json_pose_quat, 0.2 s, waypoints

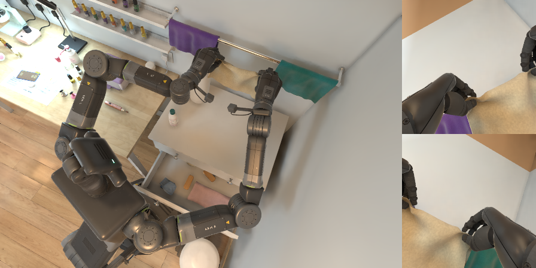R 709 -130 766, 70 46 -54, 53 17 83, 2, tips 17 38 124, 25 54 126, 4 55 126, -12 51 120, -27 50 109. L 654 38 767, 84 4 -54, -53 -18 -83, 0, tips 20 -39 124, 26 -55 127, 4 -50 125, -12 -47 120, -28 -49 109. Base. Camera 148 -302 1397, 33 25 -91, 69 -73 5
{"right": {"position": [0.709, -0.130, 0.766], "rotation": [0.197, 0.473, 0.739, 0.437], "gripper": 0.002, "thumb": [0.017, 0.038, 0.124], "index": [0.025, 0.054, 0.126], "middle": [0.004, 0.055, 0.126], "ring": [-0.012, 0.051, 0.120], "little": [-0.027, 0.050, 0.109]}, "left": {"position": [0.654, 0.038, 0.767], "rotation": [0.320, -0.681, 0.554, -0.356], "gripper": 0.000, "thumb": [0.020, -0.039, 0.124], "index": [0.026, -0.055, 0.127], "middle": [0.004, -0.050, 0.125], "ring": [-0.012, -0.047, 0.120], "little": [-0.028, -0.049, 0.109]}, "base": [0.000, 0.000, 0.000]}

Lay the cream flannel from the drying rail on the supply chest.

{"right": {"position": [0.685, -0.145, 0.737], "rotation": [0.175, 0.487, 0.756, 0.401], "gripper": 0.001, "thumb": [0.018, 0.067, 0.111], "index": [0.020, 0.038, 0.119], "middle": [0.005, 0.046, 0.122]}, "left": {"position": [0.630, 0.026, 0.737], "rotation": [0.288, -0.702, 0.562, -0.329], "gripper": 0.001, "thumb": [0.019, -0.069, 0.110], "index": [0.019, -0.036, 0.119], "middle": [0.004, -0.044, 0.121]}}
